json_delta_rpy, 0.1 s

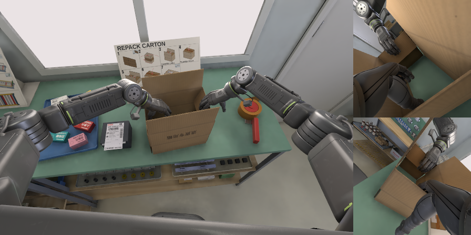R 568 -122 968, 1 1 -100, -11 99 1, 81, tips 12 -11 103, 17 89 104, 3 89 106, -10 90 102, -24 85 87. L 512 106 963, -2 7 -100, -29 96 7, 51, tips 12 -7 105, 18 -71 105, 4 -70 105, -10 -71 103, -23 -73 92. Base. Head 4 56. Camera 124 5 1569, 55 4 -83, 7 -100 0

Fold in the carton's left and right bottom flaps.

{"right": {"position": {"x": -4.6, "y": 9.5, "z": 13.1}, "rotation": {"roll": 2.0, "pitch": -0.2, "yaw": -2.9}, "little": {"little_x": 1.1, "little_y": -0.9, "little_z": -0.2}}, "left": {"position": {"x": 2.6, "y": -9.6, "z": 14.8}, "rotation": {"roll": -1.6, "pitch": -0.6, "yaw": 0.0}, "grip": 0.74}}
